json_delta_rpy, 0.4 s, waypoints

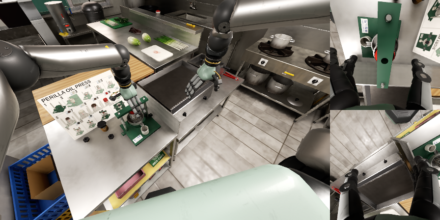R 514 -302 332, 0 0 -100, 0 100 0, 126, tips 0 -75 145, 23 74 147, 0 74 147, -23 74 147. L 622 60 205, 0 1 -100, 88 48 0, 126, tips 0 75 145, 23 -102 129, 0 -74 146, -23 -99 132. Base. Camera 131 -20 727, 61 -15 -78, -24 -97 0

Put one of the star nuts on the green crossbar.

{"right": {"position": {"x": 0.1, "y": -0.1, "z": 0.1}, "rotation": {"roll": -0.1, "pitch": -0.1, "yaw": 0.0}}, "left": {"position": {"x": -7.1, "y": 58.2, "z": 32.5}, "rotation": {"roll": -0.3, "pitch": 0.2, "yaw": 6.5}, "grip": 0.87, "thumb": {"thumb_x": 0.0, "thumb_y": -11.5, "thumb_z": -0.2}, "index": {"index_x": 0.0, "index_y": -0.3, "index_z": -0.3}, "middle": {"middle_x": 0.0, "middle_y": 12.5, "middle_z": 0.3}, "ring": {"ring_x": 0.0, "ring_y": -3.5, "ring_z": -3.4}}, "base": {"forward": -0.1, "left": -0.1, "turn_left": 0.0}}
